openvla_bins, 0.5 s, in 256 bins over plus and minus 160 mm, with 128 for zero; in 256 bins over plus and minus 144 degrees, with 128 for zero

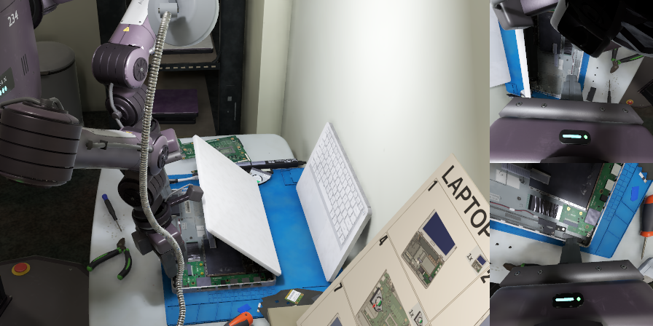R -141 204 1216, 17 80 58, 54 41 -73, 0. L -156 55 1253, 24 79 57, -95 30 -2, 0. Base. Camera 916, 4 -81 -59

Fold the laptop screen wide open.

127 133 132 128 128 128 0 157 112 123 131 131 128 6 128 128 128
